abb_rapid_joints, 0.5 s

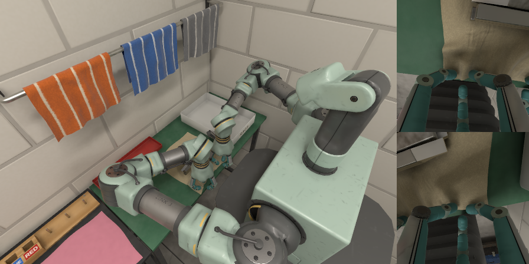R joints 88 36 -110 131 -128 88 25, 340 -138 835, -5 2 -100, -70 -71 2, 18, tips 0 -20 143, 13 8 142, -14 8 142. L joints 85 13 -105 120 -127 92 29, 337 4 835, -4 -1 -100, 63 -78 -2, 27, tips 0 21 146, 18 -11 146, -20 -11 147. Torso joints 347. Base. Camera 49 362 1625, 45 -53 -72, -78 -62 -3
T_ROB_R: MoveAbsJ [88.1,36.1,-110.0,130.6,-128.4,88.1,25.1], vmax, fine, tool0;
T_ROB_R: g_MoveTo 17.8;
T_ROB_R: Set_thumb [0.0,-19.8,143.1];
T_ROB_R: Set_index [13.1,7.6,141.7];
T_ROB_R: Set_middle [-13.9,7.6,142.0];
T_ROB_L: MoveAbsJ [85.5,13.4,-105.1,119.9,-127.4,91.9,29.4], vmax, fine, tool0;
T_ROB_L: g_MoveTo 27.4;
T_ROB_L: Set_thumb [0.0,20.7,145.7];
T_ROB_L: Set_index [18.3,-10.8,145.6];
T_ROB_L: Set_middle [-20.1,-11.4,146.6];
Set_torso [347.4];
Set_base [0.0,0.0,0.0];

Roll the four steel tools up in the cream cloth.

T_ROB_R: MoveAbsJ [87.8,35.9,-110.0,130.0,-128.4,87.9,24.9], vmax, fine, tool0;
T_ROB_R: g_MoveTo 37.5;
T_ROB_R: Set_thumb [0.0,-27.4,146.6];
T_ROB_R: Set_index [23.3,13.8,146.5];
T_ROB_R: Set_middle [-22.3,12.9,147.2];
T_ROB_L: MoveAbsJ [85.4,13.4,-105.3,119.2,-127.1,91.7,28.8], vmax, fine, tool0;
T_ROB_L: g_MoveTo 9.2;
T_ROB_L: Set_thumb [0.0,13.8,143.0];
T_ROB_L: Set_index [10.3,-6.2,142.4];
T_ROB_L: Set_middle [-10.6,-5.8,142.8];
